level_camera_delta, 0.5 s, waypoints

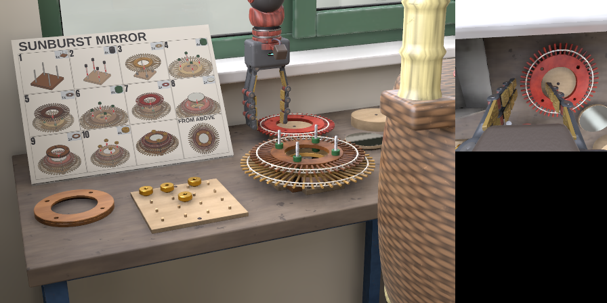R 79 419 1411, 0 100 0, 94 0 34, 66. Camera 474, -1 33 94, 100 3 0

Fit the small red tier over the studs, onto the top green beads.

R500514500
